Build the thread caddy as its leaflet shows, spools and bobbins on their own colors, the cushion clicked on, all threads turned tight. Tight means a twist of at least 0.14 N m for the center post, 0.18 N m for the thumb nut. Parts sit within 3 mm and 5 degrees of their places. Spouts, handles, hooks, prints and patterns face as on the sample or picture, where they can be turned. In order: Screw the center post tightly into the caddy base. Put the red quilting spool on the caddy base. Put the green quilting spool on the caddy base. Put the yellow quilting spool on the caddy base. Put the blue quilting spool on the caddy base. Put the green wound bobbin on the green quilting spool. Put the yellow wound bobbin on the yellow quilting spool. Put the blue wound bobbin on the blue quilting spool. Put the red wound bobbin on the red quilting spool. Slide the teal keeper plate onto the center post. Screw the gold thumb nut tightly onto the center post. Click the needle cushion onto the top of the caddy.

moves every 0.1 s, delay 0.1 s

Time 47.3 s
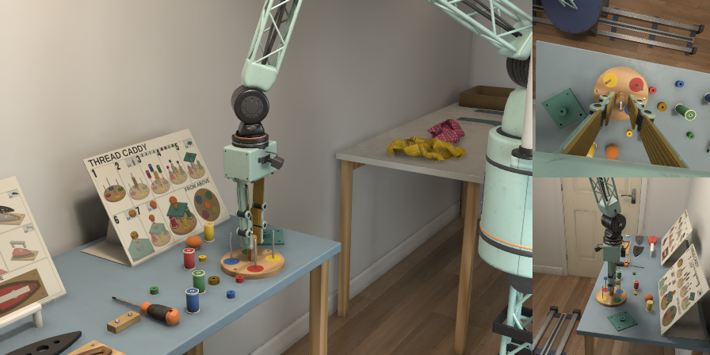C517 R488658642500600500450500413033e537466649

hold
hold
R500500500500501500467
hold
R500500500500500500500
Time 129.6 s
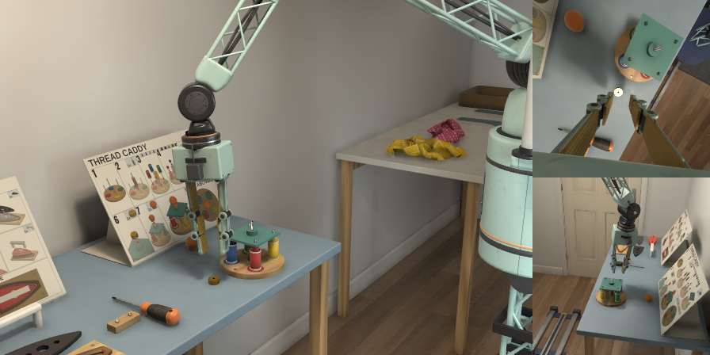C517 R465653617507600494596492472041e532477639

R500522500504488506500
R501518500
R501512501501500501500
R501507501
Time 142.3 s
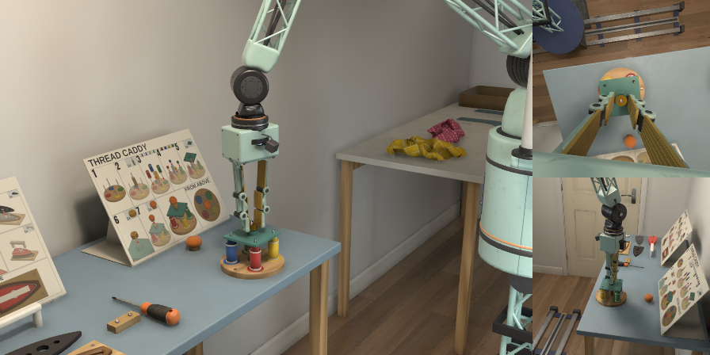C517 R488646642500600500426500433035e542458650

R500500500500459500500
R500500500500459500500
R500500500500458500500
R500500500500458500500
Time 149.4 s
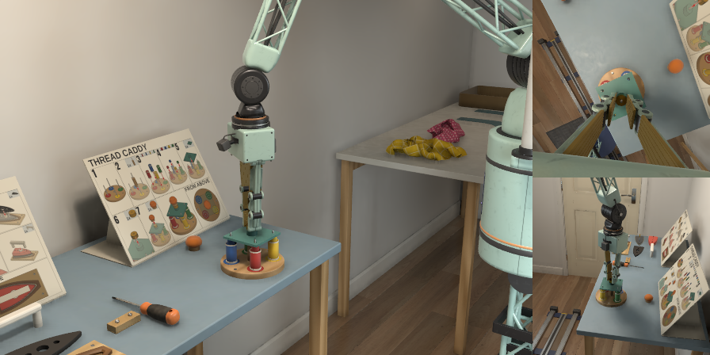C517 R488646642500600500463500593026e543457650

R500501500500500500510
R500501500500500500509
hold
R500501500500499500500
R500500500500493500500
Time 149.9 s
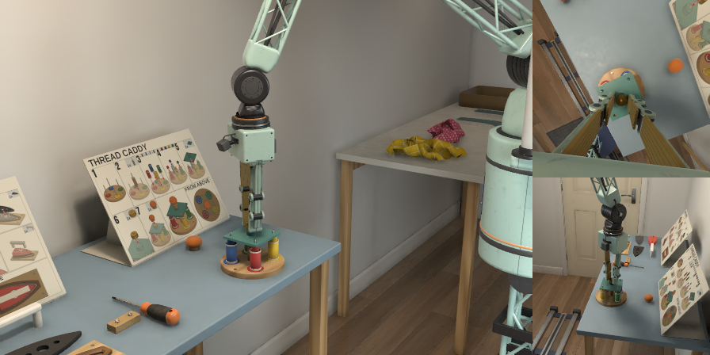C517 R488647642500600500464500593035e542458650

R500500500500477500500
R500500500500464500500
R500500500500459500500
R500500500500459500500
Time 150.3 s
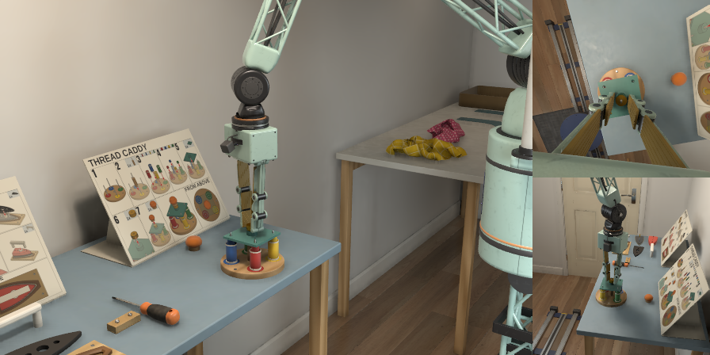C517 R488647642500600500437500578035e542458650

R500500500500458500500
R500500500500458500500
R500500500500459500500
R500500500500459500500
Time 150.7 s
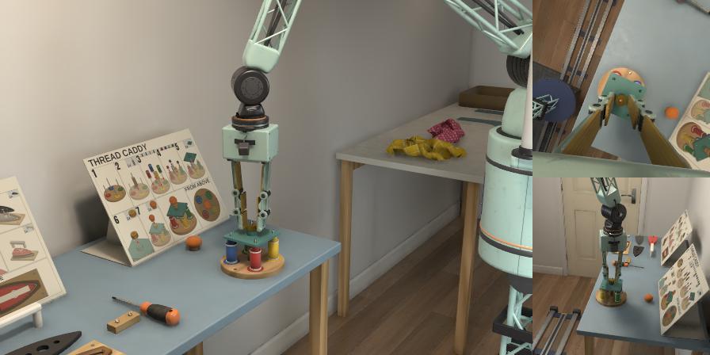C517 R488647642500600500403500526035e542458650

R500500500500459500500
R500500500500459500500
R500500500500459500500
R500500500500459500500
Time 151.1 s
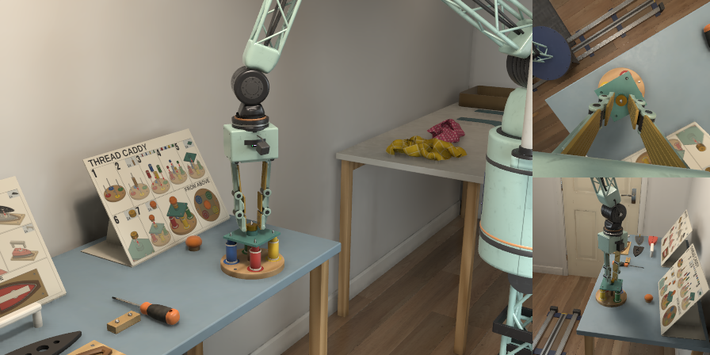C517 R488647642500600500406500465035e542458650

R500500500500459500500
R500500500500459500500
R500500500500459500500
R500500500500459500500
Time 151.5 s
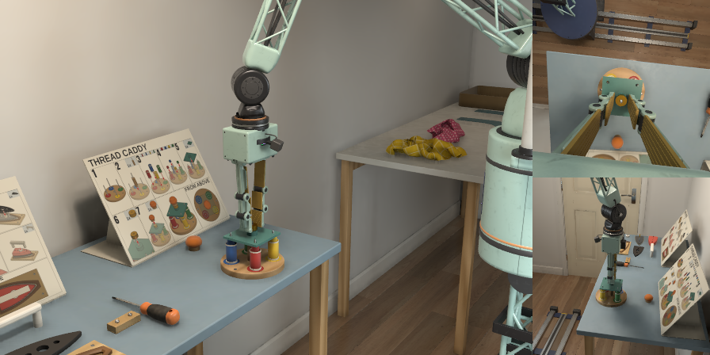C517 R488647642500600500445500417035e542458650

R500500500500459500500
R500500500500458500500
R500500500500458500500
R500500500500459500500
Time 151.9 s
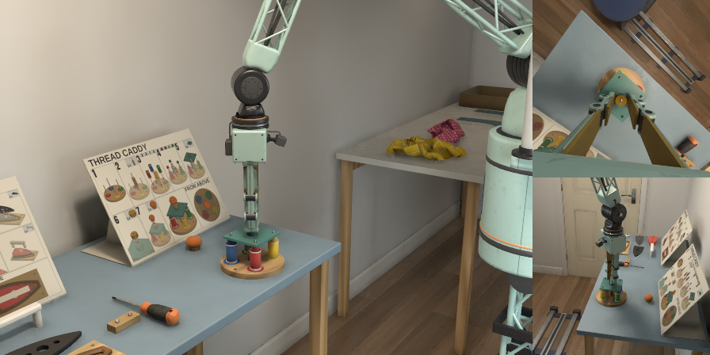C517 R488647642500600500504500400035e542458650

R500500500500459500500
R500500500500459500500
R500500500500459500500
R500500500500459500500
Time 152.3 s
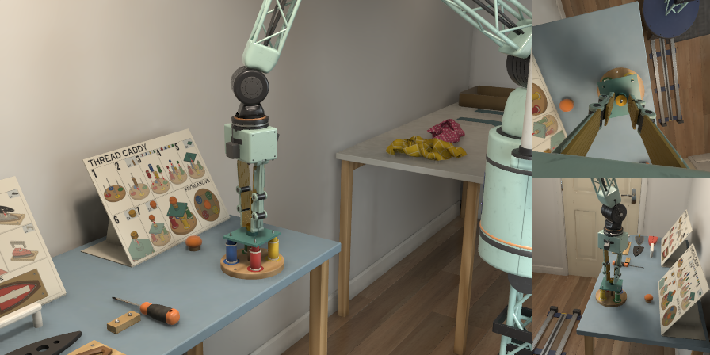C517 R488647642500600500562500421035e542458650

R500500500500459500500
R500500500500459500500
R500500500500459500500
R500500500500459500500
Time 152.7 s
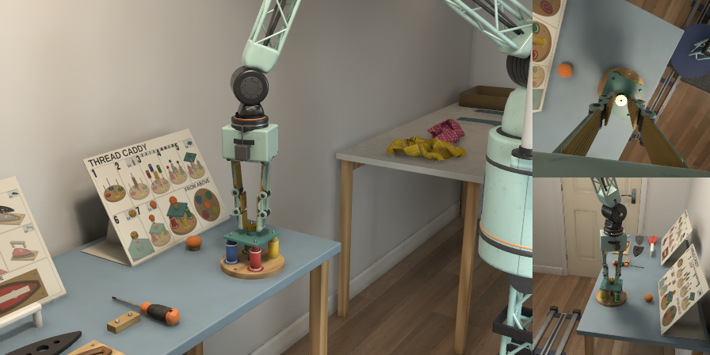C517 R488646642500600500596500472035e542458650

R500500500500459500500
R500500500500459500500
R500500500500459500500
R500500500500459500500
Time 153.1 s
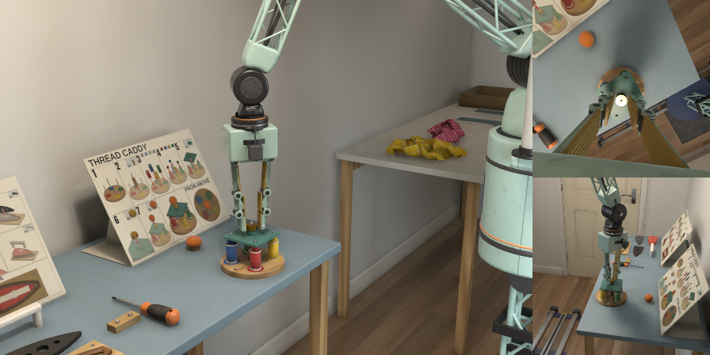C517 R488646642500600500594500533035e542458649

R500500500500459500500
R500500500500458500500
R500500501500462500500
R500500501500478500500
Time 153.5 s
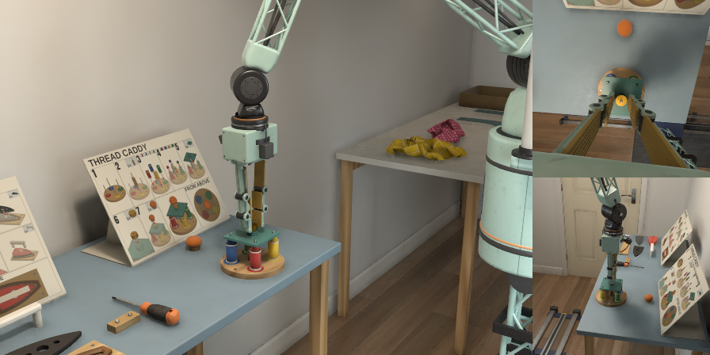C517 R488647642500600500557500582035e542458649

R500500500
hold
R500500500500500500481
hold
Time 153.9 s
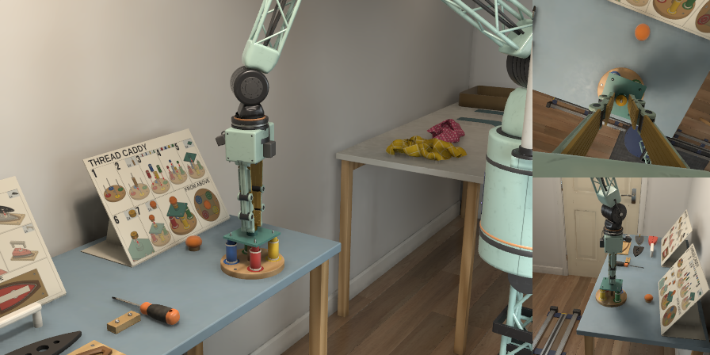C517 R488646642500600500539500592035e542458649

hold
hold
hold
hold
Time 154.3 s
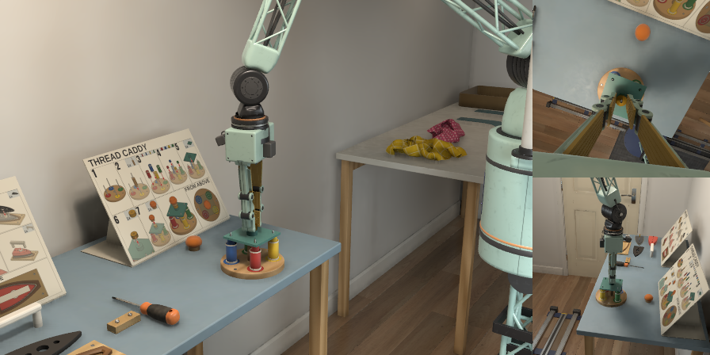C517 R488646642500600500539500592026e542458649

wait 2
R500500500500518500500
R500500500500535500500
R500500500500541500500
R500500500500541500500
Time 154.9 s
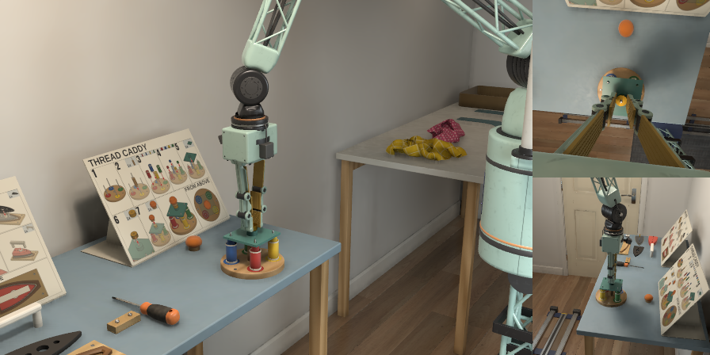C517 R488647642500600500567500574026e542458649

R500500500500541500500
R500500500500541501500
R500500500500542501500
R500500500500541500500
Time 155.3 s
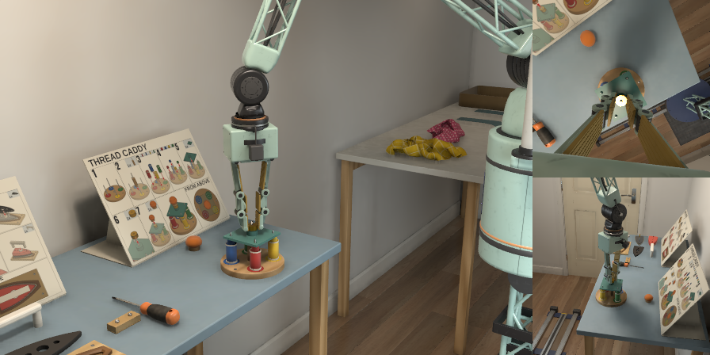C517 R488647642500600500598500521026e542458650

R500500500500541500500
R500500500500541500500
R500500500500542500500
R500500500500542500500
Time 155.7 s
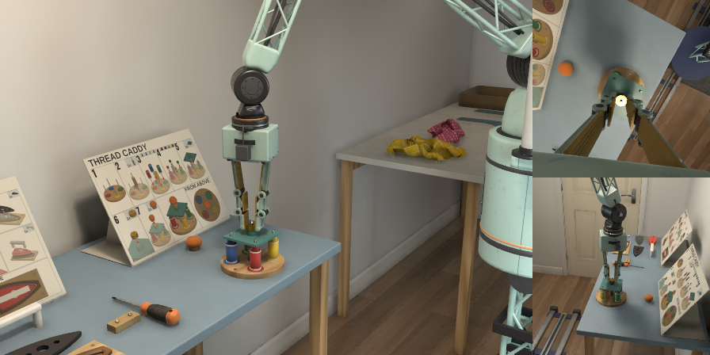C517 R488647642500600500592500460026e542458650

R500500500500541500500
R500500500500541500500
R500500500500541500500
R500500500500541500500
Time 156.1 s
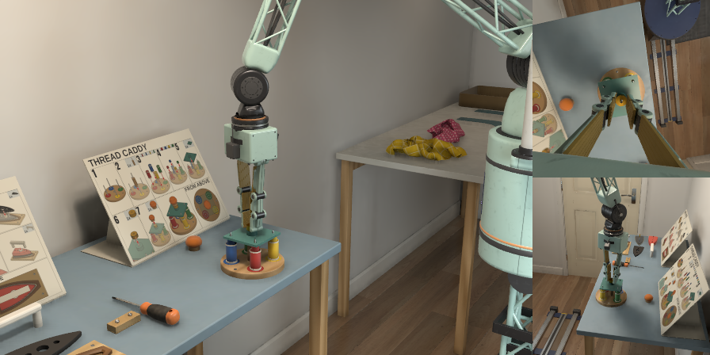C517 R488647642500600500550500414026e542458650

R500500500500541500500
R500500500500541500500
R500500500500542500500
R500500500500542500500
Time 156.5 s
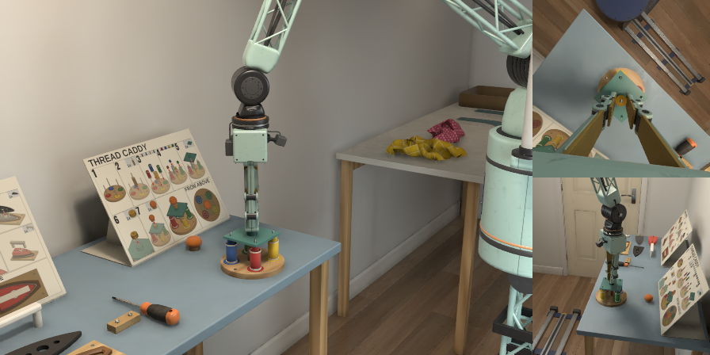C517 R488647642500600500491500400026e542458650

R500499500500541500500
R500499500500541500500
R500499500500541500500
R500499500500541500500
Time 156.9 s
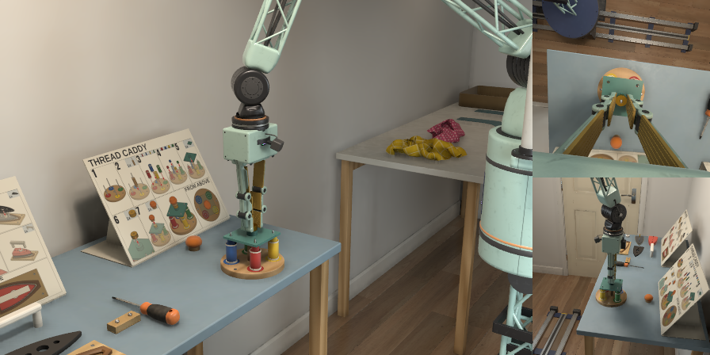C517 R488647642500600500434500425026e542458650

R500499500500542500500
R500499500500541500500
R500499500500541500500
R500499500500541500500
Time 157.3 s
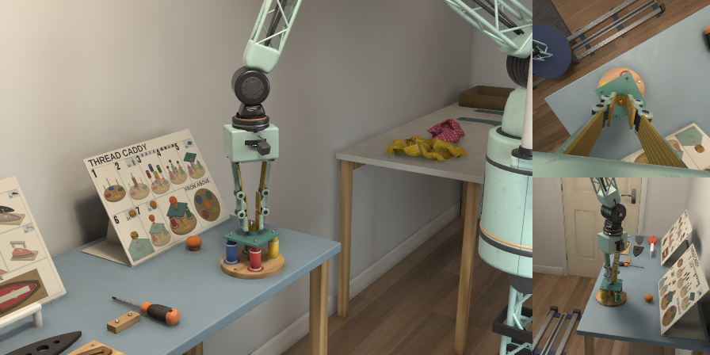C517 R488647642500600500403500477026e542458649

R500499500500541500500
R500499500500541500500
R500499501500541500500
R500499501500542500500
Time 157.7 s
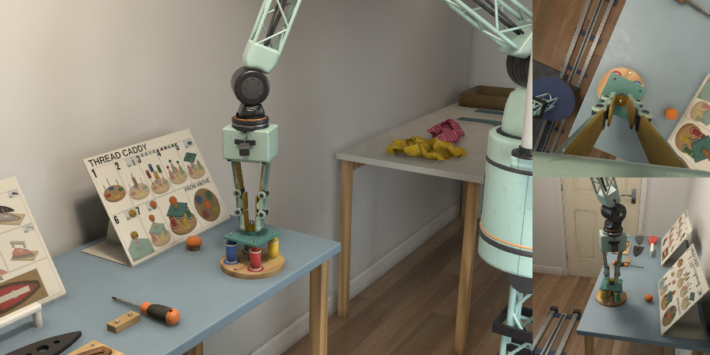C517 R488647642500600500408500539026e542458649

R500499500500542500500
R500499500500541500500
R500499500500539500500
R500499500500527500500
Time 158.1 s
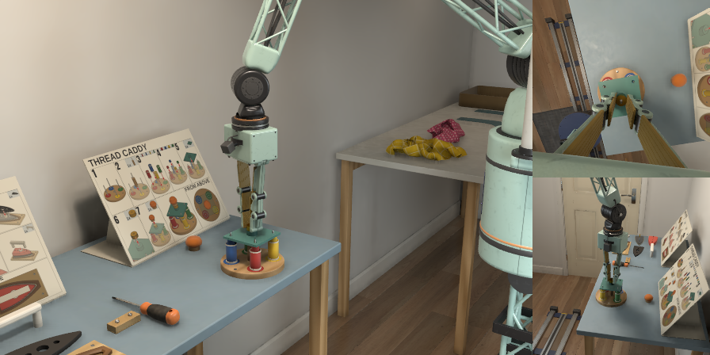C517 R488647642500600500448500585026e542458649

R500499500500511500500
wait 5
R500498500
hold
hold
R500498500500500500510
R500498500500500500509
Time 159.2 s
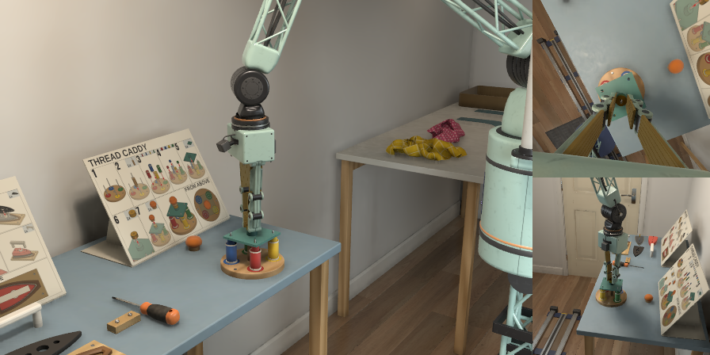C517 R488647642500600500463500593026e542458649

hold
hold
hold
hold
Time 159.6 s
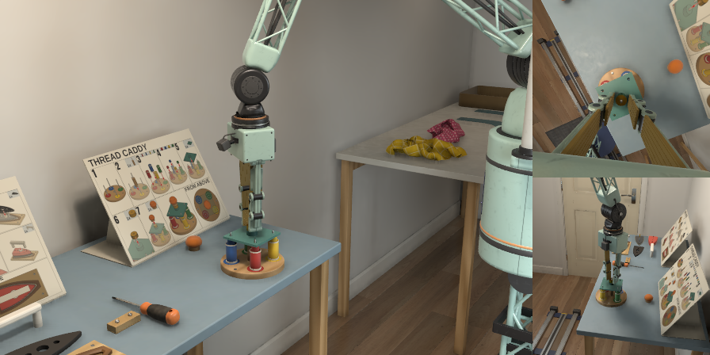C517 R488646642500600500463500593036e543457649

R501500500500494500500
R501500500500478500500
R500500500500464500500
R500500500500459500500
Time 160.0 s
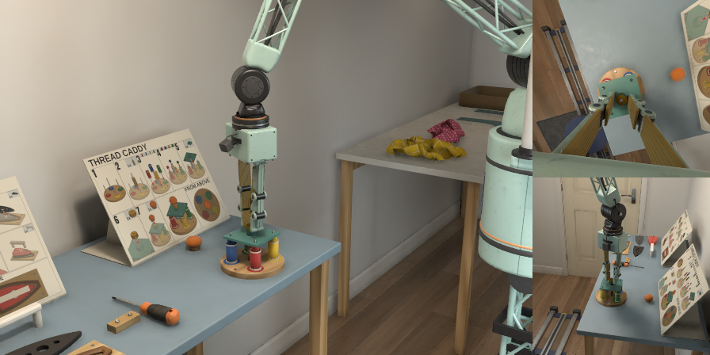C517 R488646642500600500437500578035e543457649

R500500500500458500500
R500500500500458500500
R500500500500459500500
R500500500500459500500
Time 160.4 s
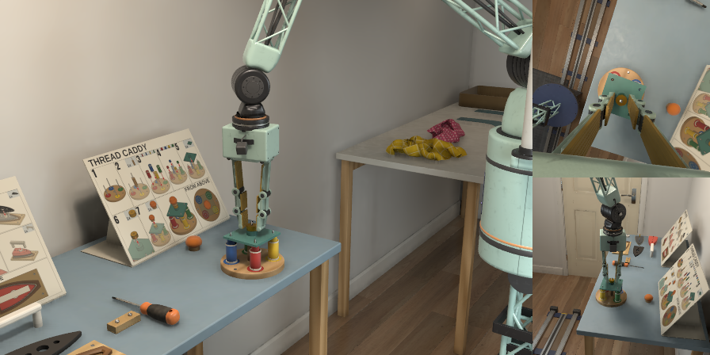C517 R488646642500600500403500526035e543457649

R500500500500459500500
R500500500500459500500
R500500500500459500500
R500500500500459500500
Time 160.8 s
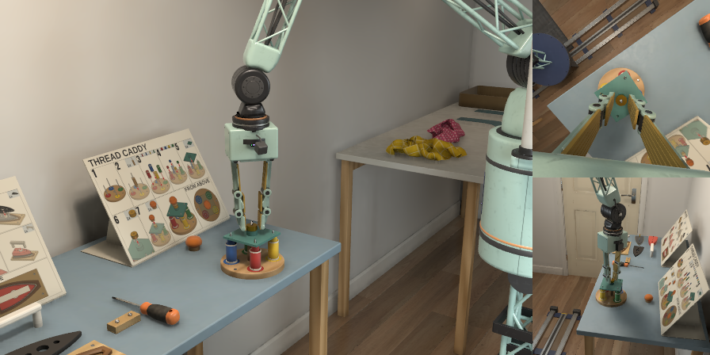C517 R488646642499600500404499472035e543457649

R500500501500459500500
R500500501500459500500
R500500500500459500500
R500500499500459500500
